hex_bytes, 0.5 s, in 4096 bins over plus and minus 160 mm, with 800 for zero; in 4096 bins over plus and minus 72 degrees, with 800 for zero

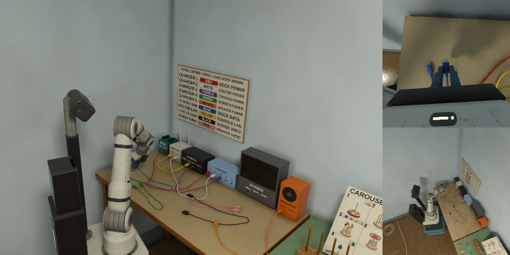R -303 909 1711, -35 90 27, 60 -1 80, 16. Base. Camera 970, 1 36 93, 100 -3 0

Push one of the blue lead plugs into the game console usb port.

7B7AEC45D68A7FCAFCEE0800800800
